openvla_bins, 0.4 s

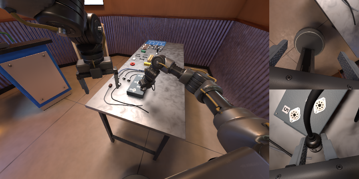R 72 -7 776, -18 47 86, 91 -24 33, 30. L -133 -7 398, 0 74 67, 96 -18 21, 110. Camera 627, 0 -74 -67

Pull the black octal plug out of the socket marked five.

158 149 119 77 149 117 0 128 128 128 128 128 128 255
